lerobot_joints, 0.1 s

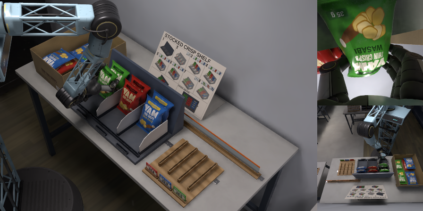R joints -4 92 7 119 -38 -96 -100, 540 269 133, 68 69 -24, -64 72 25, 77, tips 0 -53 176, 30 47 178, 0 48 178, -30 46 178. Torso joints 872. Base. Camera 553 -1256 1472, 11 69 -72, 99 -16 0
{"j1.pos": -3.8, "j2.pos": 92.5, "j3.pos": 7.0, "j4.pos": 118.6, "j5.pos": -38.1, "j6.pos": -95.6, "j7.pos": -100.0, "grip.pos": 51, "thumb_x.pos": 0.0, "thumb_y.pos": -52.6, "thumb_z.pos": 176.3, "index_x.pos": 30.3, "index_y.pos": 47.1, "index_z.pos": 178.4, "middle_x.pos": 0.0, "middle_y.pos": 47.7, "middle_z.pos": 178.3, "ring_x.pos": -30.3, "ring_y.pos": 46.4, "ring_z.pos": 178.0, "t1.pos": 872.0, "forward.pos": 0.0, "left.pos": 0.0, "turn_left.pos": 0.0}

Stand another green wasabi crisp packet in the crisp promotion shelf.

{"j1.pos": -3.9, "j2.pos": 92.8, "j3.pos": 7.2, "j4.pos": 118.1, "j5.pos": -37.8, "j6.pos": -95.7, "j7.pos": -100.2, "grip.pos": 49, "thumb_x.pos": 0.0, "thumb_y.pos": -51.4, "thumb_z.pos": 176.7, "index_x.pos": 30.3, "index_y.pos": 46.3, "index_z.pos": 178.1, "middle_x.pos": 0.0, "middle_y.pos": 46.3, "middle_z.pos": 178.2, "ring_x.pos": -30.3, "ring_y.pos": 46.0, "ring_z.pos": 177.9, "t1.pos": 871.8, "forward.pos": -0.2, "left.pos": 0.0, "turn_left.pos": 0.0}
